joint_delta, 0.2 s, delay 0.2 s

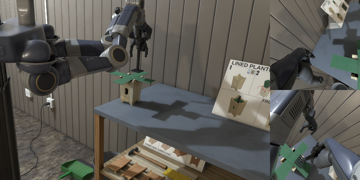R joints -29 98 -32 38 42 -90 1, 533 219 322, 1 3 -100, 60 80 3, 7, tips 15 36 124, 24 59 125, 6 57 125, -10 43 56, -22 42 51. L joints -5 96 69 71 -53 -100 -58, 579 396 233, -2 -8 -100, -100 4 1, 47, tips 15 -4 125, 15 -90 126, 6 -44 74, -10 -40 66, -22 -40 59. Torso joints 500. Base. Camera 174 -1099 577, 24 91 -34, 97 -24 5

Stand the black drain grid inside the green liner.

R480460485555495507542493t502515495i498489496m500494498r500500500l501500500 L685535518227538570566501t500500500i500499500m500500500l501500499 B500500500
